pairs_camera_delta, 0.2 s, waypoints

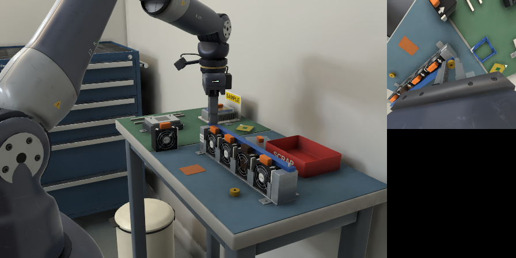R 50 -29 1000, 1 95 32, -6 -32 95, 18. Base. Camera 382, 0 -95 -32

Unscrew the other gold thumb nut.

position x=+0 y=+0 z=+0 rotation rx=-0.3 ry=-25.7 rz=-8.2 grip=-8 | base forward=+0 left=+0 turn_left=+0.0
